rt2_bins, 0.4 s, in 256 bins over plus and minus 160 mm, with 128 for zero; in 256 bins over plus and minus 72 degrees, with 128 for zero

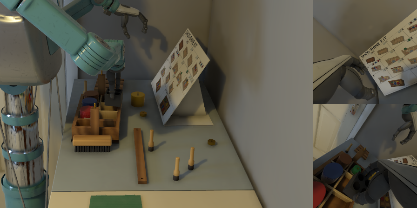R 327 90 119, 0 0 -100, 16 99 0, 54, tips 15 10 124, 24 78 125, 7 78 125. L 415 369 264, 28 8 -96, -91 -28 -30, 55, tips 16 -11 124, 24 -82 125, 6 -81 125. Base. Camera 325 -1510 800, 9 91 -41, 100 -8 5

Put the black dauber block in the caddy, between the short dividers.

0 116 135 121 128 128 137 152 128 128 128 128 128 128 128 128 128 128 128 128 128 128 128 109 128 128 128 128 128 128 128 128 128 128 128 128
